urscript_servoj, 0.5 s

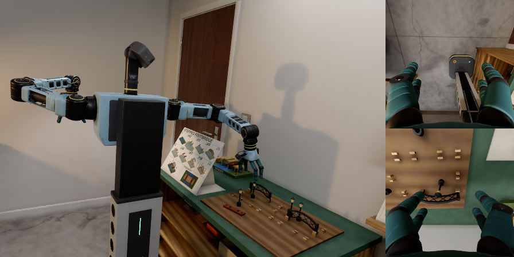R joints 102 90 87 97 103 82 -10, -259 -541 131, 0 -19 -98, 100 1 0, 92, tips 18 -54 131, 19 54 131, -19 54 131, -19 -54 131. L joints 106 53 -92 107 -77 98 -35, 449 208 280, 0 0 -100, 0 -100 0, 112, tips 19 66 131, 19 -66 131, -19 -66 131, -19 66 131. Torso joints 774. Base. Camera -1176 401 567, 83 -52 -18, -51 -85 9
servoj([1.7879, 1.5761, 1.5184, 1.7017, 1.7901, 1.4389, -0.1766]) # right
rq_move(44) # right
set_thumb([0.018, -0.054, 0.131]) # right
set_index([0.019, 0.054, 0.131]) # right
set_middle([-0.019, 0.054, 0.131]) # right
set_ring([-0.019, -0.054, 0.131]) # right
servoj([1.8524, 0.9211, -1.6043, 1.8593, -1.3513, 1.7048, -0.6193]) # left
rq_move(0) # left
set_thumb([0.019, 0.066, 0.131]) # left
set_index([0.019, -0.066, 0.131]) # left
set_middle([-0.019, -0.066, 0.131]) # left
set_ring([-0.019, 0.066, 0.131]) # left
set_torso([0.774])
set_base([0.000, 0.000, 0.0000])

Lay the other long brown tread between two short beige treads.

servoj([1.8269, 1.7780, 1.5409, 1.5600, 1.8002, 1.4334, -0.4635]) # right
rq_move(43) # right
set_index([0.019, 0.055, 0.131]) # right
servoj([1.8525, 0.9203, -1.6046, 1.8590, -1.3522, 1.7047, -0.6192]) # left
